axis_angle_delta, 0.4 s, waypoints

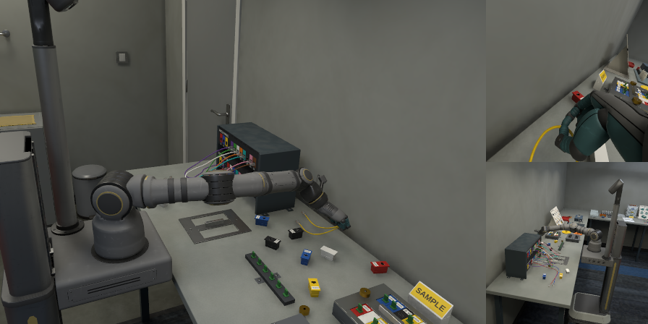R 733 -126 72, 49 10 -87, 19 -98 0, 0, tips 14 31 91, 16 42 92, 5 38 53. Base. Camera -74 -931 706, 44 82 -36, 89 -45 5

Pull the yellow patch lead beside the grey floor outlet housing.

position: 0.3 7.6 14.7; rotation: 0.26 -0.97 -0.03 3.1; gripper: 0.1; thumb: 0.1 0.8 -0.4; index: 0.2 -0.8 -0.6; middle: 0.0 0.0 0.0
base: 0.0 0.0 0.0
